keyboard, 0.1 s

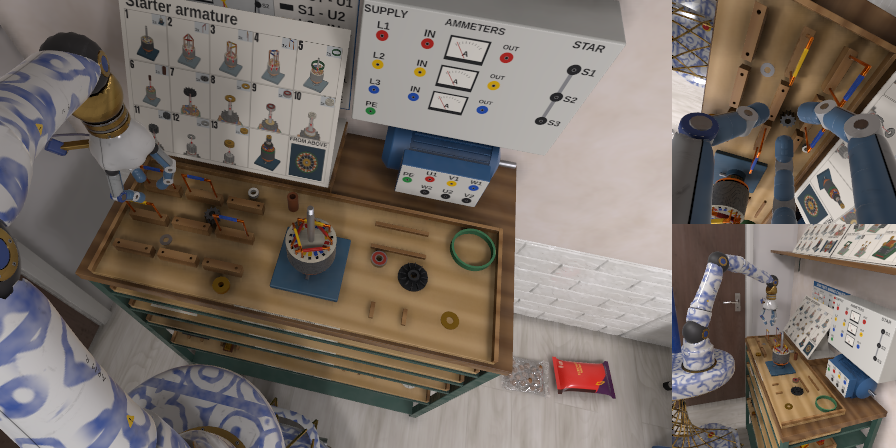R -298 637 424, 1 100 -1, 34 1 94, 30, tips 0 -23 146, 20 11 147, -19 11 146. Base. Camera 797, 4 87 48, 100 -4 0

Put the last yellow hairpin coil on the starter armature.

> a11 f8 w3 q2
